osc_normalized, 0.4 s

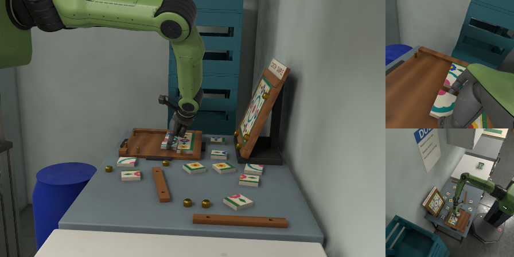R 353 -408 869, -6 30 -95, 98 22 1, 30, tips 15 15 124, 16 76 125, 7 45 63, -10 43 56. Base. Camera -840 -835 1283, 92 27 -27, 29 -96 3

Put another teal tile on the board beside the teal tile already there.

[0.001, -0.029, -0.003, -0.021, 0.005, -0.005, 0.69, 0.000, 0.000, 0.000, 0.000, 0.000, 0.000, 0.000, 0.000, 0.000, 0.000, 0.000, 0.000, 0.000, 0.000, 0.000]
